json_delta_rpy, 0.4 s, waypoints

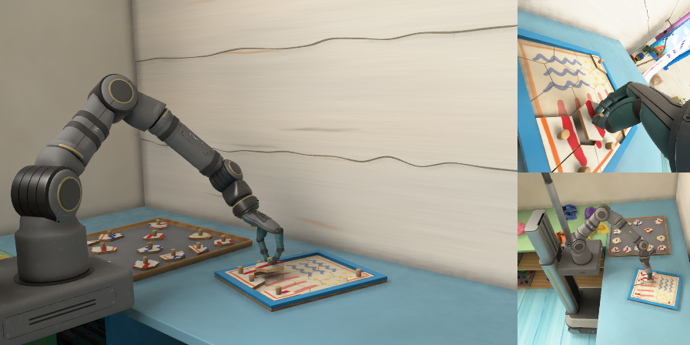R 514 -137 812, -2 -4 -100, 24 -97 3, 5, tips 13 30 104, 18 48 105, 4 48 105. Base. Camera -424 -1091 1228, 68 71 -16, 72 -69 -3

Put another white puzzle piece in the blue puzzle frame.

{"arm": {"position": {"x": 0.0, "y": 0.0, "z": -16.0}, "rotation": {"roll": -0.4, "pitch": 0.0, "yaw": 0.1}, "grip": 0.00, "thumb": {"thumb_x": -1.7, "thumb_y": 4.8, "thumb_z": -0.8}, "index": {"index_x": 0.0, "index_y": -0.1, "index_z": 0.0}, "middle": {"middle_x": 0.3, "middle_y": -5.5, "middle_z": -2.5}}, "base": {"forward": -0.2, "left": -0.7, "turn_left": 0.0}}
